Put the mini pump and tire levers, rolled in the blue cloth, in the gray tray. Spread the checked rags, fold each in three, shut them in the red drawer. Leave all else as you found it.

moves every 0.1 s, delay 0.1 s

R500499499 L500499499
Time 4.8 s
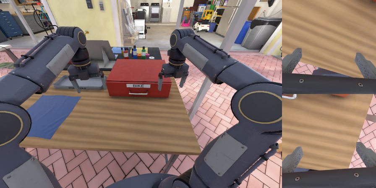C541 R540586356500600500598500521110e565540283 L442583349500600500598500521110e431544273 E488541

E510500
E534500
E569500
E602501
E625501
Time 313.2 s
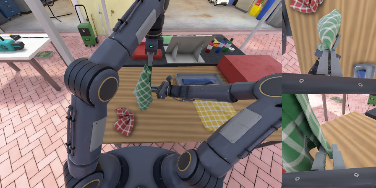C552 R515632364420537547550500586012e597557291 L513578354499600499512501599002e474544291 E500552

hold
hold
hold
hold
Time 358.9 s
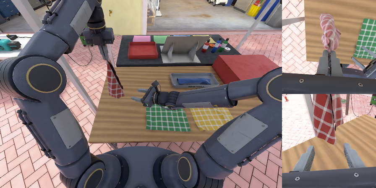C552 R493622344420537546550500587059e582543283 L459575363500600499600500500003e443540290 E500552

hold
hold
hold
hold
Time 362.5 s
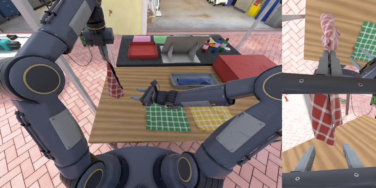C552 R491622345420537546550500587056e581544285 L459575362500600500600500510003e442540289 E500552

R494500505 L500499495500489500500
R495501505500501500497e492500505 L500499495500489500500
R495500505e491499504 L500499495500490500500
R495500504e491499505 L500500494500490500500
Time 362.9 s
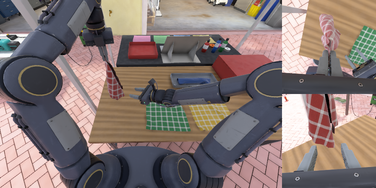C552 R489623348420537547550500586048e578543287 L459575360499600500597501525003e442539287 E500552

R495501505e493500506 L500500494501490500500
R495500504500500500495e492500505 L500499495501489500500
R495500505e492500505 L500499495500489500500
R495500505e492500505 L500499495500489500500
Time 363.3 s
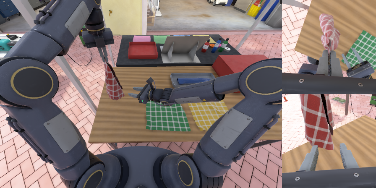C552 R487623350420537547551500586043e575543289 L459575358499600500592500539003e442538285 E500552

R495501505 L500499495500489500500
R495500504500500500495 L500499495500490500500
R495500505 L500500494500490500500
R495500505e493501505 L500500494500489500500
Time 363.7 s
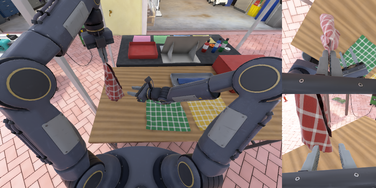C552 R485623353420537547551500586038e572544291 L459575357499600500585500552003e442537283 E500552

R495501505 L500499495500489500500
R494500505500500500495 L500499495500490500500
R495501505 L501499495500490500500
R495500505e492500504 L500499495501489500500
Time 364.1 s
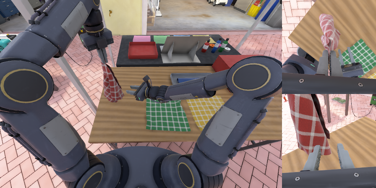C552 R483624355420538547551500586033e570544293 L459575355499600500577501564003e441537281 E500552

R495500505e492500504 L500499495501489500500
R494500504501500500497 L500499495500490500500
R496500503 L500499495500492500500
R498499502 L500499496500494500500
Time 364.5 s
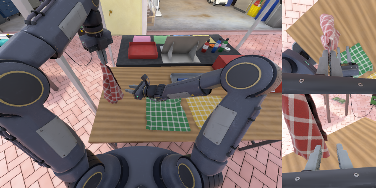C552 R481624357420537547551500586030e567545295 L459575354499600500566500575003e441536280 E500552

R499499500
hold
hold
hold
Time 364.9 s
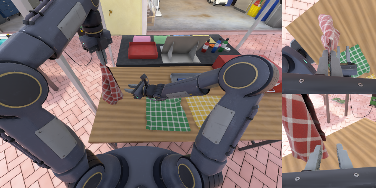C552 R480624358420537547551500586030e566545295 L459575353500600500562500578003e441536279 E500552

L500500499500499500500
hold
hold
hold
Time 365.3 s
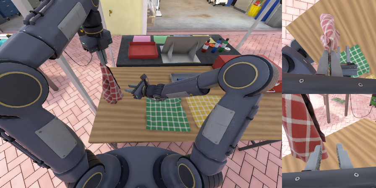C552 R480624358420537547551500586030e566545295 L459575353500600500562500579003e441536279 E500552

hold
hold
hold
hold
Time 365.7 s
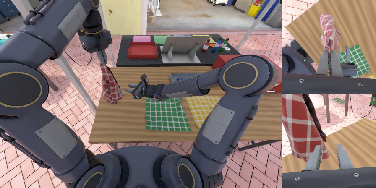C552 R480624358420537547551500586030e567545295 L459575353500600500562500579003e441536279 E500552

hold
hold
hold
hold
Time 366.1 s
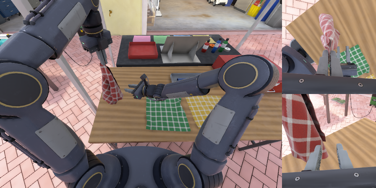C552 R480624358420537547551500586030e567545295 L459575353500600500562500579003e441536279 E500552

hold
hold
hold
hold
hold
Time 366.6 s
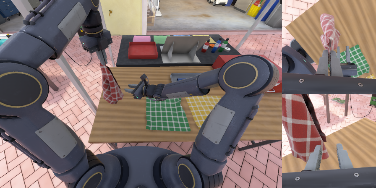C552 R480624358420537547551500586030e567545295 L459575353500600500562500579003e441536279 E500552

hold
hold
hold
hold
R495502502
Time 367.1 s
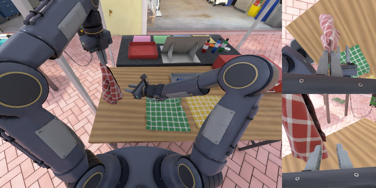C552 R480624358420537547551500586030e567545295 L459575353500600500562500579003e441536279 E500552

R490504505e488503508
R484506508e480504510 L500499499
R482506510e475503509
R482507509e474503508
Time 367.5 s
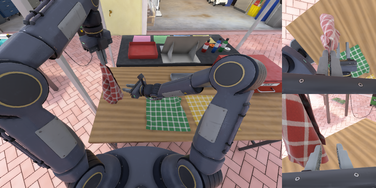C552 R475626361420537547551500586030e562546298 L459575353499600500562500579003e441536279 E500552

R484505508500499500500e476503506
R487504506e480503505
R489505505e483503505
R490505505e487504506
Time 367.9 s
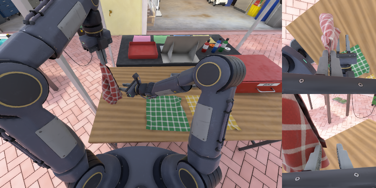C552 R470628364420537546550500587030e552547300 L459575353500600500562500579003e441536279 E500552

R490504505e490505506
R491503505e490504505
R492503504e488503503
R493503503e487502502
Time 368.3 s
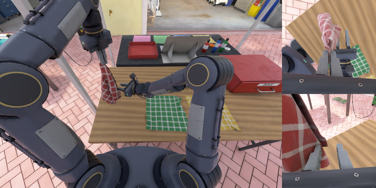C552 R465630367420537546550500587030e548549303 L459575353500600500562500579003e441536279 E500552

R494503502e489502501
R495501502
R497501501
R499500501
